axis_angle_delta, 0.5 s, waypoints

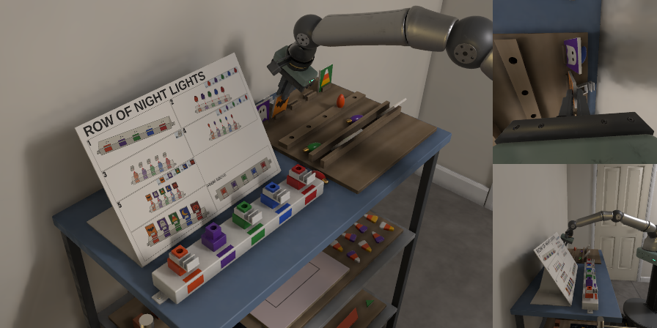R 797 -246 951, 32 -24 -92, 84 -38 39, 7. Base. Camera 493 1015 1703, 24 -76 -61, -95 -30 0

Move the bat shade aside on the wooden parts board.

position: -6.4 1.4 3.8; rotation: -0.12 -0.93 0.33 4.1; gripper: 0.3
